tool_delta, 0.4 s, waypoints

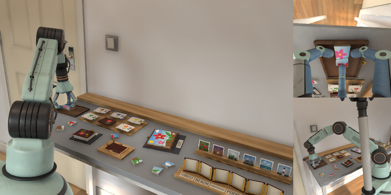R -413 614 1419, 10 99 -6, 85 -6 52, 43, tips 0 -30 133, 26 15 132, -24 14 132. Base. Camera 1427, 1 36 93, 100 -3 0

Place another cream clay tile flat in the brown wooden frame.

R499500493500500500501t500501500i500500500m498501501
